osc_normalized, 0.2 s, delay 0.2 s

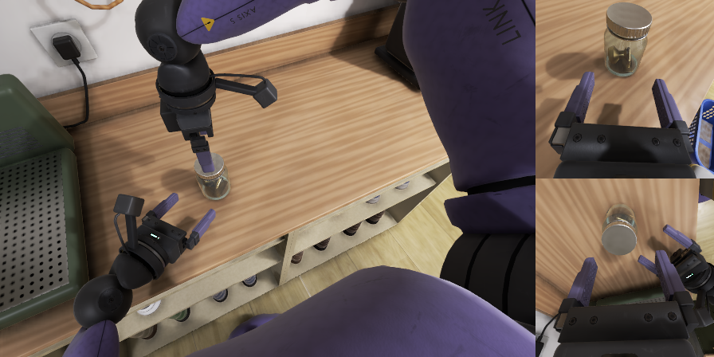R 383 -68 145, 0 0 -100, -96 27 0, 68. L 344 -5 49, 59 -76 -28, -79 -62 1, 68. Camera 101 -32 460, 48 -25 -84, -46 -89 0

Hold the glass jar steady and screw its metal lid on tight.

done
